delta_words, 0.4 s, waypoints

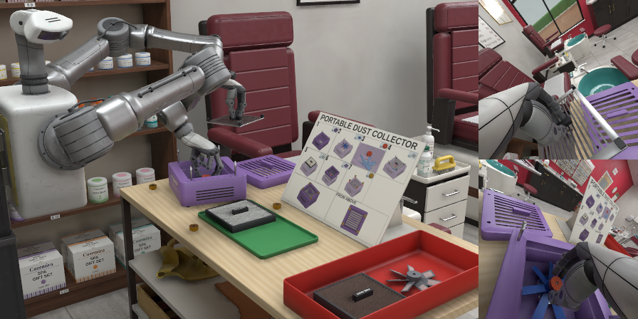R -113 608 1725, 0 100 0, 97 0 -23, 30, tips 15 27 134, 26 72 134, 7 75 136, -11 47 61. L -17 466 1957, 0 100 0, -60 0 -80, 7, tips 16 -36 134, 26 -60 135, 6 -59 134, -11 -47 60. Base. Camera 669, 0 31 95, 100 1 0

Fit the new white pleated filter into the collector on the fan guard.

R left 2 near 2 ccw 32 open 1t500499500i500502501m500500499r500496510 L right 0 tipaway 0 close 7t493480493i497509497m500509495r500501500 B500500500
